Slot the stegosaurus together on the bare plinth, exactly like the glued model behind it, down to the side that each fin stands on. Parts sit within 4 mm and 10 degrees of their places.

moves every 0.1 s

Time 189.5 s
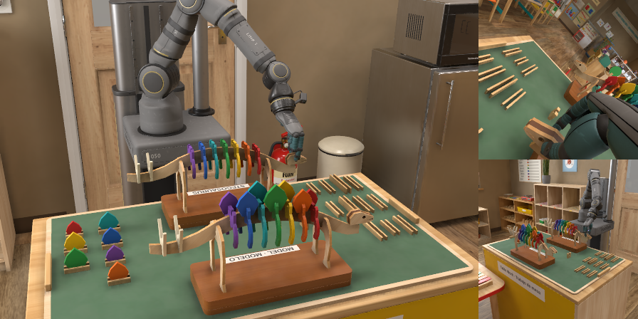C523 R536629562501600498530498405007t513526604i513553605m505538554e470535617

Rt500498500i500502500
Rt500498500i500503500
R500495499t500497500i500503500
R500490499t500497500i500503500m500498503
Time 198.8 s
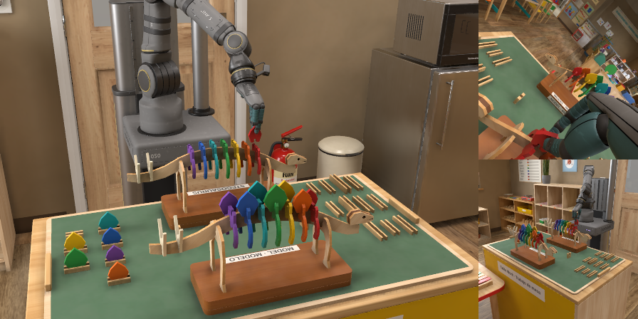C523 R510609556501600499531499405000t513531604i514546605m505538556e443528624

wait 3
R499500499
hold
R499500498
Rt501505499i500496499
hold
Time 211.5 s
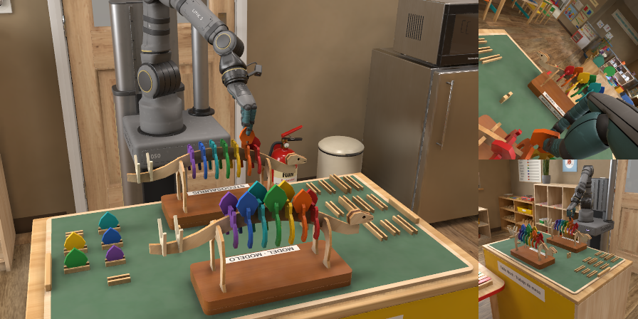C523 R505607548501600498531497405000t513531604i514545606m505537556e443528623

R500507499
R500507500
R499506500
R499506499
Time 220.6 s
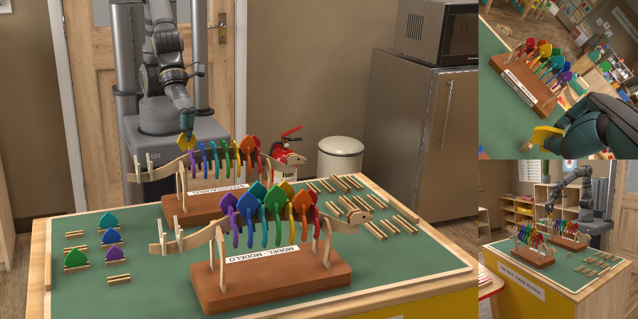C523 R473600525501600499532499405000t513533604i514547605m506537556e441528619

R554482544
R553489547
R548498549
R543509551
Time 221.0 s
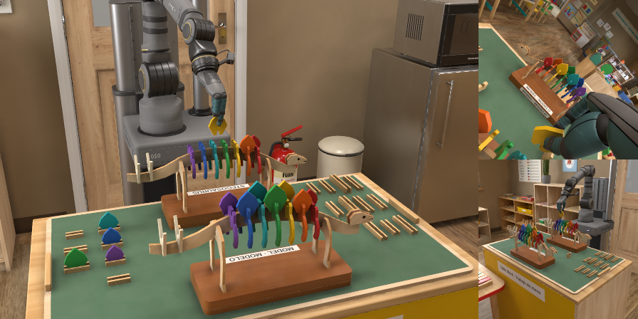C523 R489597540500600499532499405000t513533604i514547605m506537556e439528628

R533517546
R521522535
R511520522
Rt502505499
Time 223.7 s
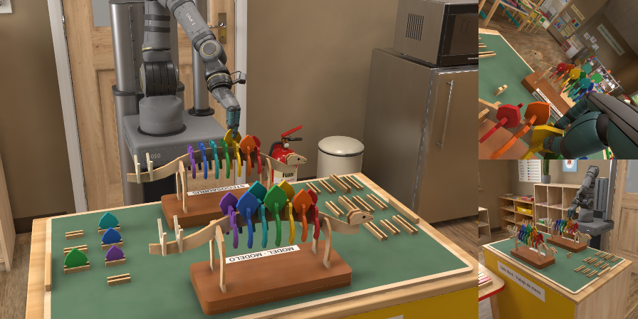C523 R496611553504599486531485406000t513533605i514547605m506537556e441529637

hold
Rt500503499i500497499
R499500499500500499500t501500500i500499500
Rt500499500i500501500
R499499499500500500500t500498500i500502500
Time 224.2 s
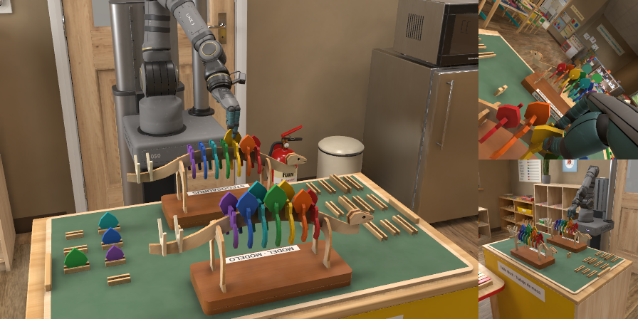C523 R496611553505599486531485406000t513531605i513548605m506537556e441529637

Rt500498500i500502500
R500498500t500497500i500503500
R500493500t500495500i500504500m500500502
R500485500i499503500
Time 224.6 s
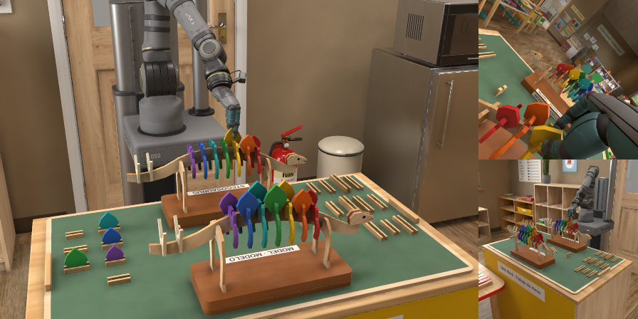C523 R496609553504599486532485406005t513527605i514552605m506537557e441529637

R500477499
R499473498m500500502
R496476492
R490483485
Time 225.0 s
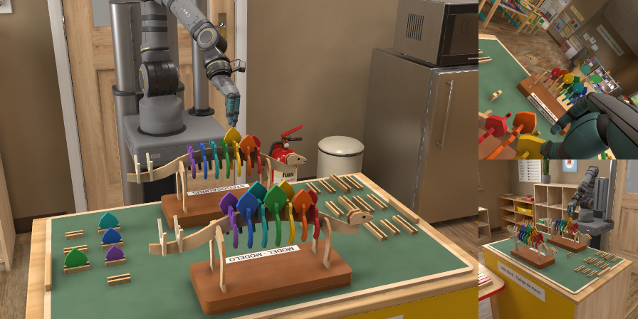C523 R496602552504599486532485406007t513526605i513553605m506537559e437529639

R481493471m499500502
R473501458501500500500
R465508448502500501500m500500502
R460513444502500501500
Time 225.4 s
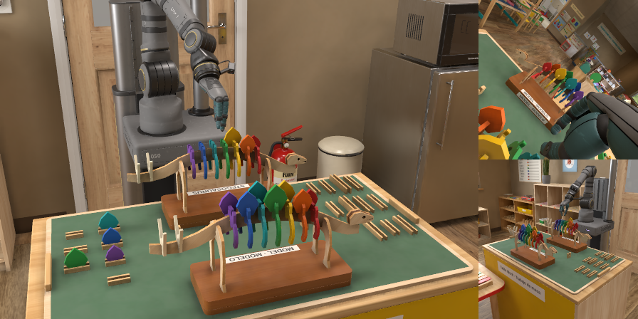C523 R488602540504599488532487406007t513526605i513553605m505537561e437528633

R457516442502500501500m500500501
R455517443502500501500m500500501
R454519443502500501500
R452520444502500502500
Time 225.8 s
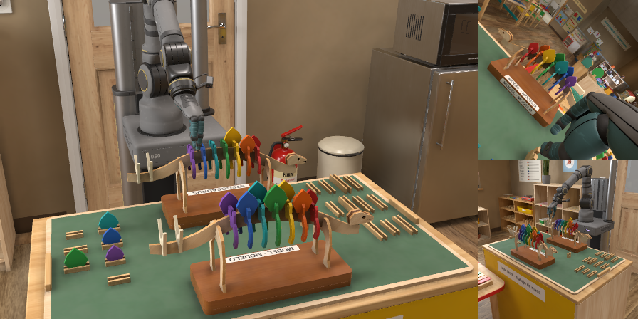C523 R474608522503600491532490406007t513525605i513553605m505537562e441528619

R451521446502500502500
R450523447502500501500
R451524450502500501500
R450525452502500500500
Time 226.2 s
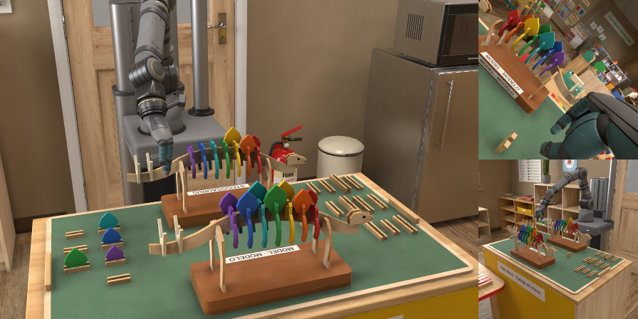C523 R459615505502600494532494405007t513525605i513553605m505537562e446532603

R449526454502500500500
R448527456502500500500
R447529459502499501500
R445531462502499501500
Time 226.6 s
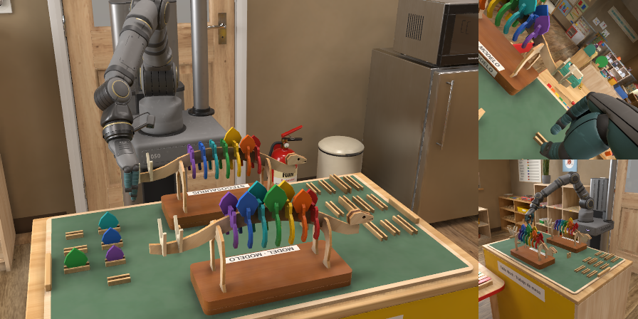C523 R442624491501600497532497405007t513525605i513553605m505537562e443541587

R444532465502500501500
R443534469502500501500
R444536474
R447537480501500500500
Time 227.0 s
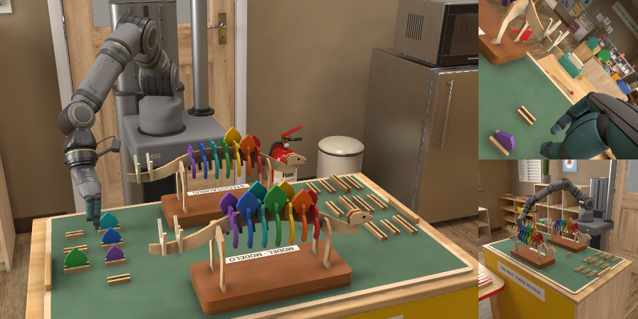C523 R425635481500600500533500405007t513525605i513553605m505537562e436553574

R457534487e479535479
R470529493e485527486
R483519497
hold
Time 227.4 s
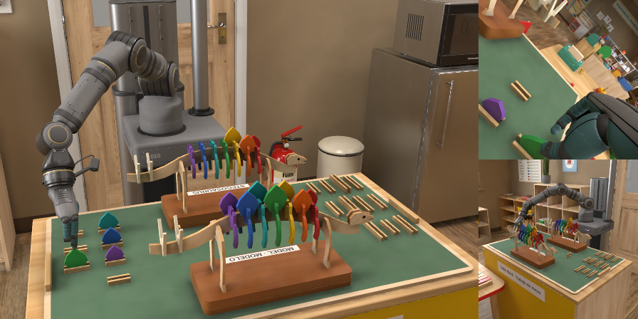C523 R415643479501600500532500405007t513525605i513553605m505537562e430563568

hold
hold
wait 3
R501499501
hold
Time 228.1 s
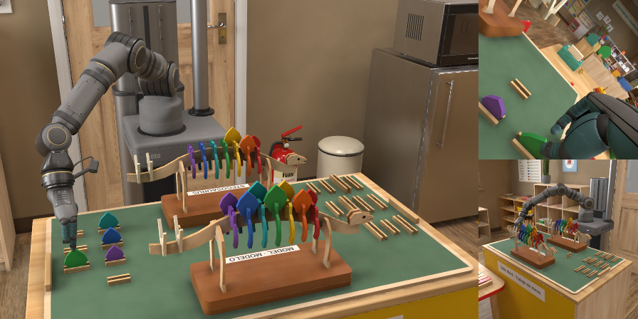C523 R415644479500600500532500405007t513525605i513553605m505537562e430563568

hold
hold
hold
R500509500
R500519500t500503500i501497500
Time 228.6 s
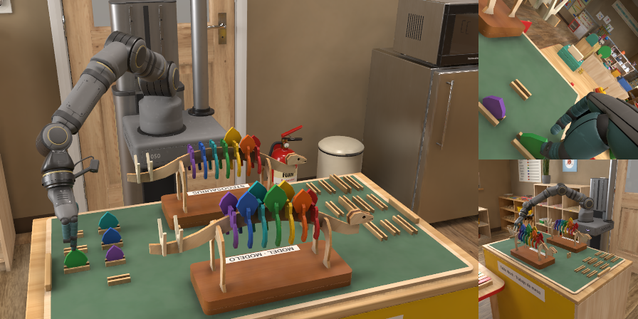C523 R415644479500600500532500405007t513525605i513553605m505537562e430563568

R500525500t500506500i501495500
R500523499i501495500
R500516500t500505500i500495500
Rt500505500i500495500
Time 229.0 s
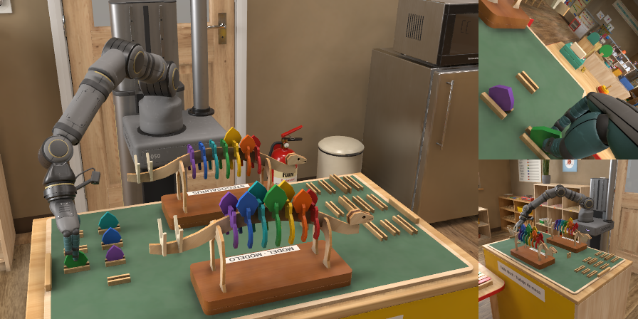C523 R415651479500600500532500405000t513531605i514548606m505537562e428567567

Rt500502500i500497500
Rt500505498i501495498
Rt500506497i501494497m500500497
Rt500509497i501492497
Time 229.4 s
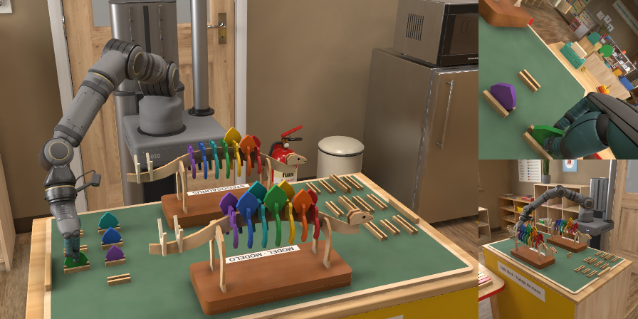C523 R415652479500600500532500405000t513532605i514547606m505537561e428567566

hold
R500498500t501507498m500500497
R500493500
R501484500
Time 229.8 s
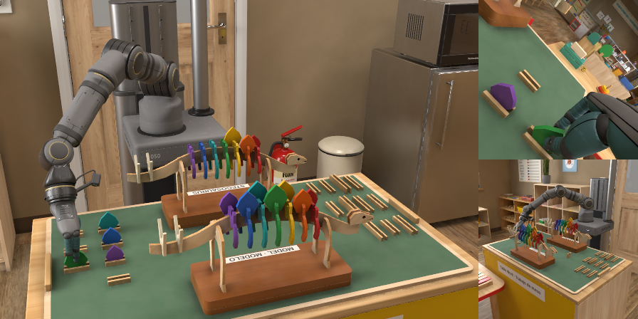C523 R415652479500600500532500405000t513532605i513547606m505537557e428567567

R503470502
R507457505
R515446512
R523441520
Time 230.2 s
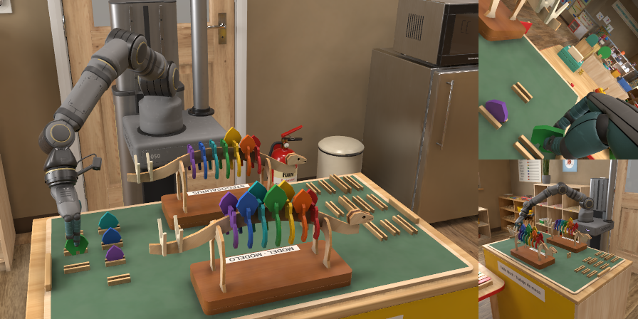C523 R417640480500600500532500405000t513532605i513546606m505537557e431560570

R533441527
R539444533
R544450537
R548454540
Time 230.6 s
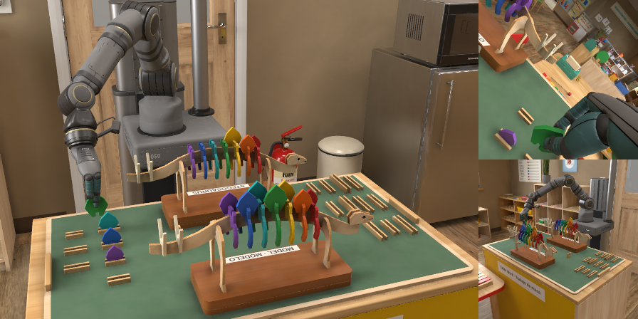C523 R428622490500600499532499405000t513532605i513546606m505537557e438544582

R550460542
R552463543
R554468544
R555471545
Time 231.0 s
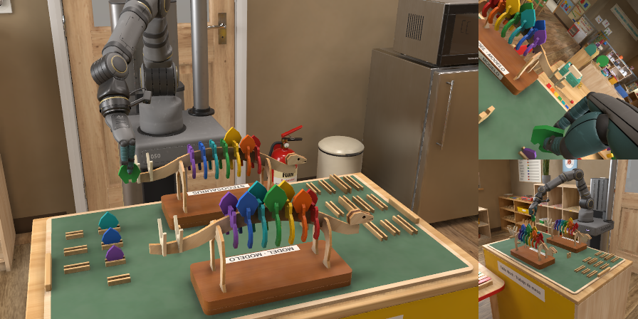C523 R444610503500600499532499405000t513532605i513546606m505537557e443534599

R556474546
R556477546
R557480547
R558484547
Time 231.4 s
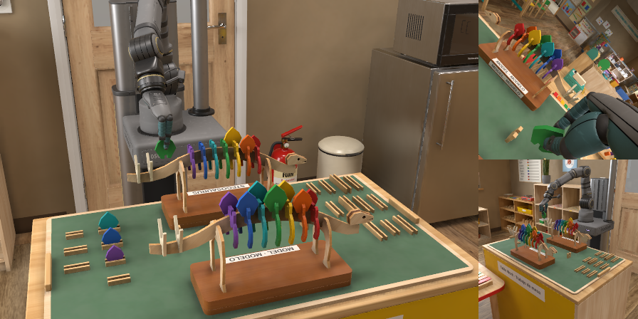C523 R462602518500600499532499405000t513532605i513546606m505537557e442529615

R558487547500501500500
R558491547
R557497546
R553503544
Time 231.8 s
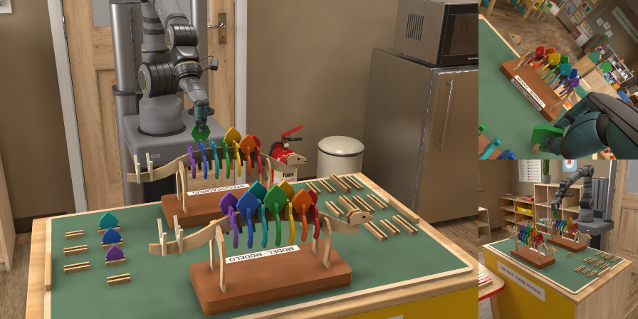C523 R480599534500600499532499405000t513532605i513546606m505537557e439528626

R542510535
R529514524
R516512513
hold
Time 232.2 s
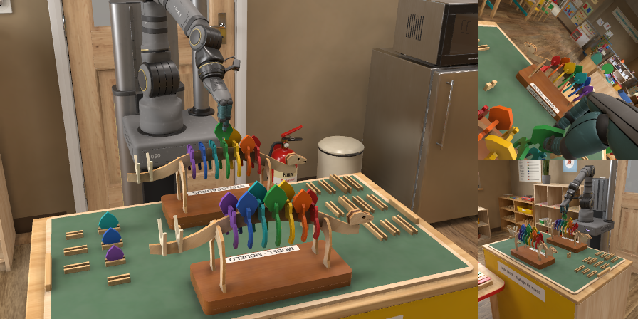C523 R491603543500600499531499405000t513532605i513546606m505537557e439528628

R503503501
hold
hold
hold
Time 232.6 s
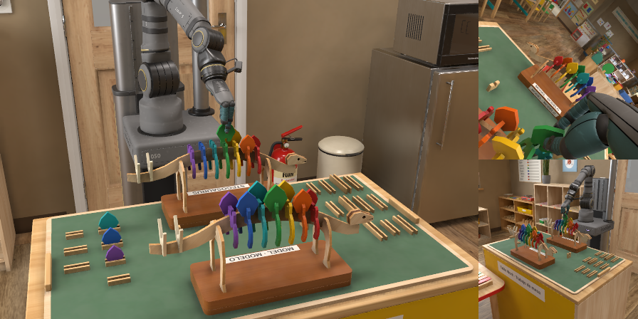C523 R492603544500600499532499405000t513532605i513546606m505537557e439528628

hold
hold
R499500499
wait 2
R498503499499502499500
R498506500497504499500
R498507500497504499500
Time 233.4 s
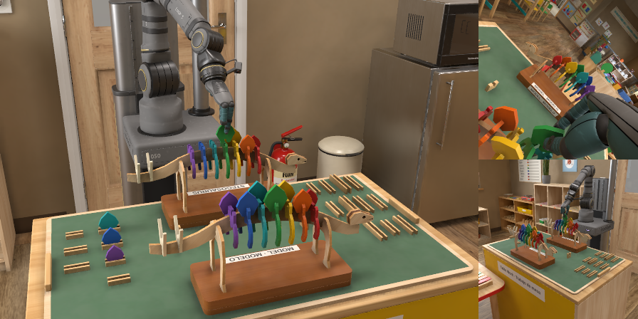C523 R492604544501600498530498405000t513532605i513546606m505537557e439528628

R499507500
R500506499
R500507500
R500507500
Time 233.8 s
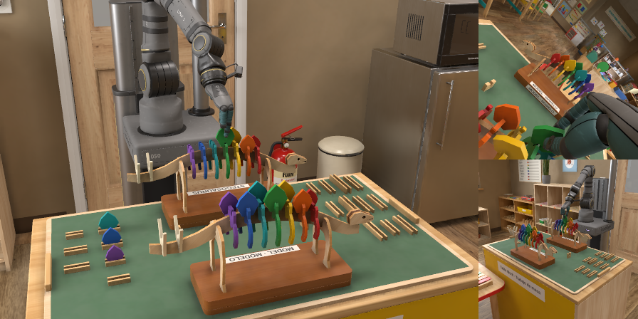C523 R492606544501600497528496404000t513532605i513546606m505537557e440528628

R499507499501500500500
R500507496507500502500
R501506494513500504500
R502505494512500504500
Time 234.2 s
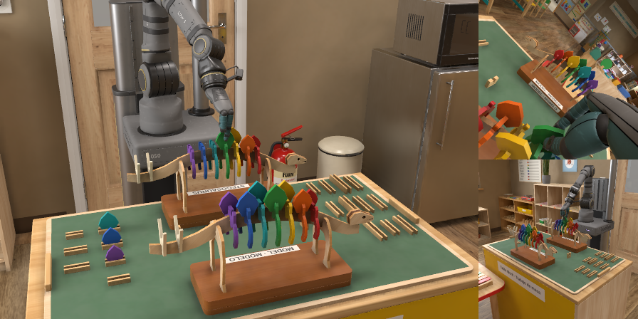C523 R492609543499600502528502404000t513532605i513546606m505537557e441528625

hold
hold
R499500500501500500500
hold
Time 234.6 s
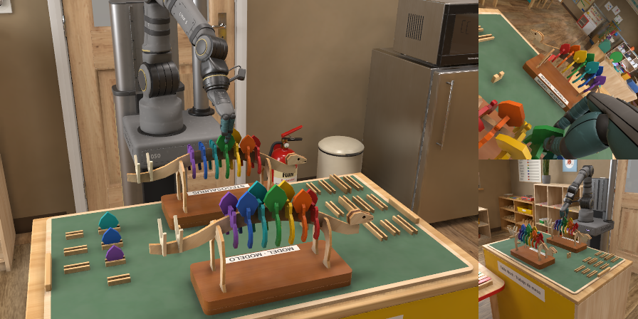C523 R492609543497600509528509404000t513532605i513546606m505537557e443528622

hold
hold
Rt501504499i501496499
R500500499501500499500t500499500i500499500
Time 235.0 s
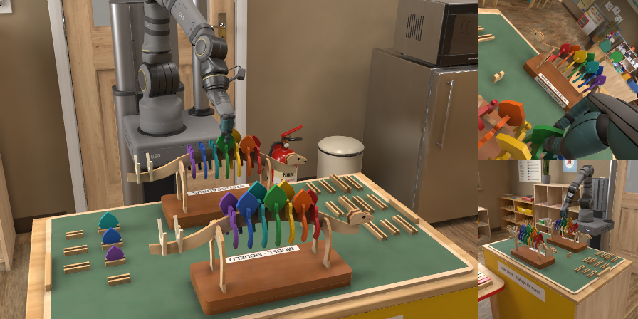C523 R492609543497600509528509404000t513532605i513547606m505537557e443528622

Ri500501500
R500500499500500500500t500498500i500501500
Rt500498500i500502500
R499498499t500497500i499503500
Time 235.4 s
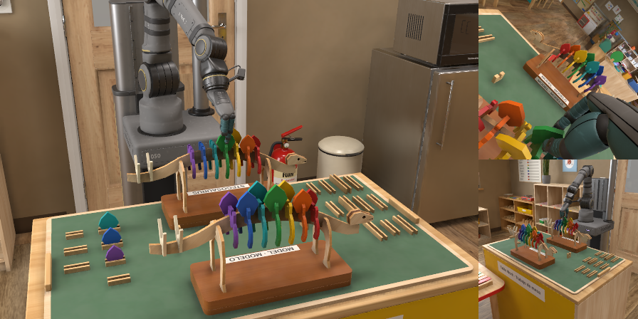C523 R492609543497600509528509404000t513530605i513548606m505537557e443528622

R499492499t500495500i499505500m500500502
R499484499t500497500
R500475500
R499471499m500500502
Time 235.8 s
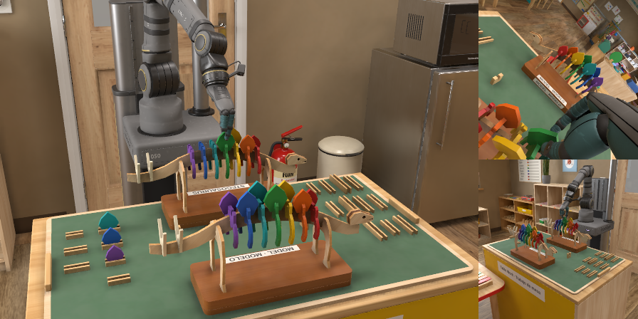C523 R492606543497600509528509404006t512526605i513553606m506537559e442528623

R494474494
R487480488m500500502
R474489478
R462496469499499500500m500500502
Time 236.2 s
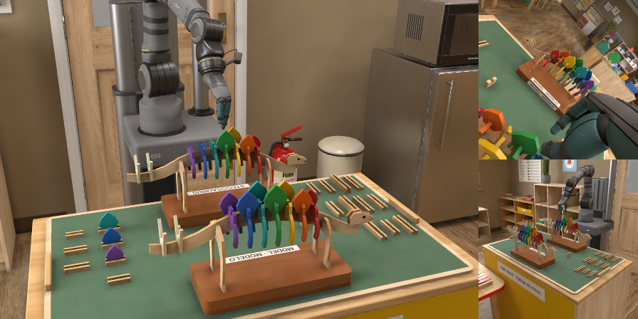C523 R489598540497600509528509404007t512526605i513553606m506537561e441528624

R451504463
R445509460498499499500
R441514462498499499500
R438517464497499499500
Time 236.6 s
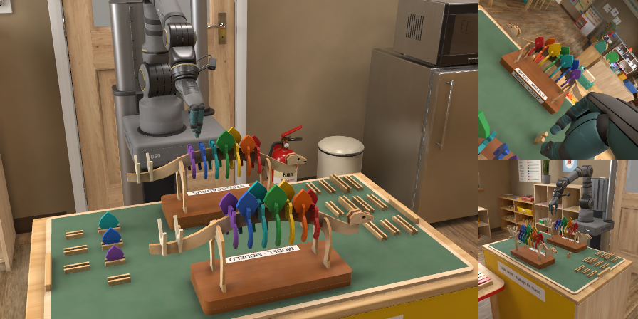C523 R473601528498600508529508405007t512526605i513553606m506537562e441528620

R437521469
R437524473497499500500
R437528478497499500500
R437532482497498499500
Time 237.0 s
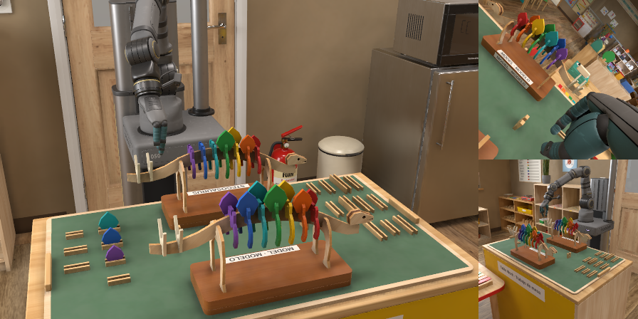C523 R454608519499600505530505405007t512526605i513553606m506537562e442529612

R438537488497498499500
R441541493497499499500
R446547500497499500500
R452552504497499500500
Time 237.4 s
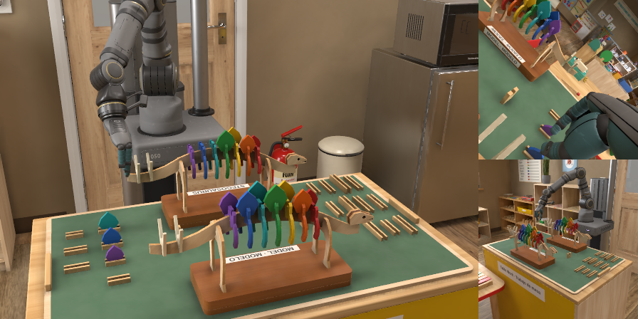C523 R435620515500600502531502405007t512526605i513553606m506537562e439532603

R461556508
R469557508e483517469
R480551507e486516472
R489540505
